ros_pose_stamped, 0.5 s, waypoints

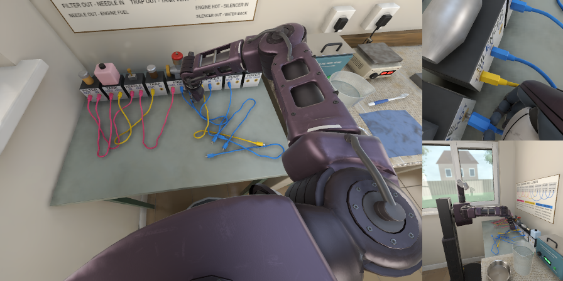R 614 -97 28, 56 47 -68, -21 -72 -66, 2, tips 15 27 90, 15 47 91, 6 36 58, -8 34 52, -17 33 47. Base. Head -19 62. Camera 112 -23 526, 44 -15 -88, -33 -94 0
pose: {position: {x: 0.6143, y: -0.0971, z: 0.0277}, orientation: {x: -0.896, y: 0.199, z: -0.242, w: 0.315}}
gripper: {position: 0.0020}
thumb: {thumb_x: 0.0148, thumb_y: 0.0272, thumb_z: 0.0900}
index: {index_x: 0.0155, index_y: 0.0471, index_z: 0.0912}
middle: {middle_x: 0.0057, middle_y: 0.0365, middle_z: 0.0576}
ring: {ring_x: -0.0085, ring_y: 0.0340, ring_z: 0.0517}
little: {little_x: -0.0173, little_y: 0.0331, little_z: 0.0469}
base: {forward: 0.0000, left: 0.0000, turn_left: 0.000}
head: {pan: -0.339, tilt: 1.084}

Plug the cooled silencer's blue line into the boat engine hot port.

pose: {position: {x: 0.6141, y: -0.0965, z: 0.0265}, orientation: {x: -0.896, y: 0.200, z: -0.242, w: 0.315}}
gripper: {position: 0.0000}
thumb: {thumb_x: 0.0155, thumb_y: 0.0325, thumb_z: 0.0879}
index: {index_x: 0.0165, index_y: 0.0406, index_z: 0.0882}
middle: {middle_x: 0.0057, middle_y: 0.0365, middle_z: 0.0538}
ring: {ring_x: -0.0084, ring_y: 0.0344, ring_z: 0.0484}
little: {little_x: -0.0177, little_y: 0.0331, little_z: 0.0439}
head: {pan: -0.337, tilt: 1.083}
